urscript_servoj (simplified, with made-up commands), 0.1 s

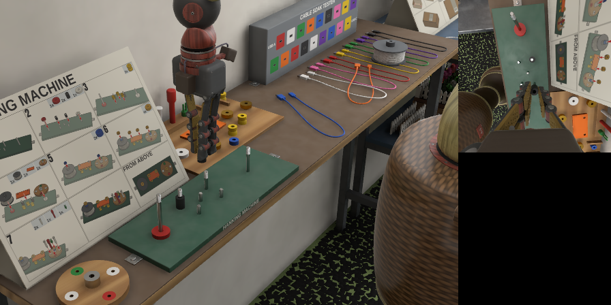R joints -26 14 26 102 0 38 -58, 498 234 119, -1 0 -100, 100 -9 -1, 15. Torso joints 254. Base. Camera -178 1136 761, 48 -71 -51, -83 -56 0
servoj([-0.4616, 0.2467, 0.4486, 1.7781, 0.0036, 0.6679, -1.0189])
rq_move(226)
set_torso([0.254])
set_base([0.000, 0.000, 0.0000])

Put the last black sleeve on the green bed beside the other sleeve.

servoj([-0.4579, 0.2475, 0.4516, 1.7798, 0.0028, 0.6621, -1.0224])
rq_move(254)
